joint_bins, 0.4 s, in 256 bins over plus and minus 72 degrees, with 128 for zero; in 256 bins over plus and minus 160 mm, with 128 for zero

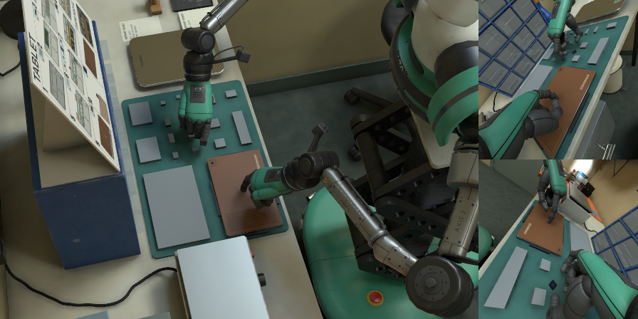R joints 67 46 -76 87 98 -53 -51, 509 -116 20, 0 0 -100, 18 98 0, 27, tips 16 18 107, 16 76 108, 7 44 74, -10 40 66, -22 39 60. L joints 49 56 -73 128 30 -63 50, 393 93 27, -6 1 -100, -90 43 6, 0, tips 32 -78 95, 27 -110 121, 5 -41 64, -10 -38 59, -22 -37 55. Torso joints 229. Base. Camera 604 914 1370, -10 -57 -82, -99 15 1

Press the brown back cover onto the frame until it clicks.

128 128 128 128 128 128 128 72 128 128 128 128 128 128 128 128 128 128 128 128 128 128 128 128 128 128 127 128 129 127 0 128 128 128 129 127 128 128 128 128 128 128 128 128 128 128 128 128 128 128
